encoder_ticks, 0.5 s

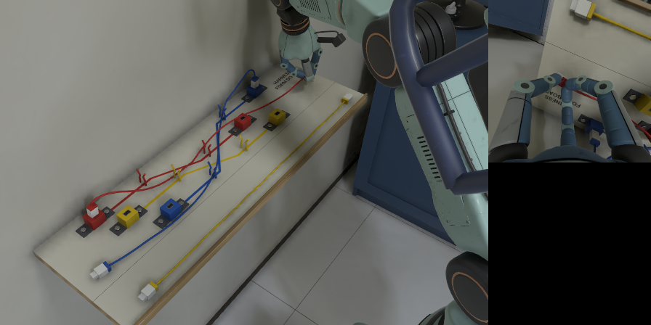R joints 30 30 65 -9 73 -103, 485 -348 36, -10 -24 -97, 23 94 -26, 9, tips 0 -24 147, 7 -3 139, -6 -2 139. Torso joints 112. Base. Camera 65 558 728, 39 -60 -70, -84 -55 0
2395,2389,2788,1942,2877,877,9,0,-24,147,7,-3,139,-6,-2,139,112,0,0,2048

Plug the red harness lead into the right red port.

2389,2359,2838,1941,2859,886,13,0,-23,148,-10,-5,128,10,-5,129,112,0,0,2048
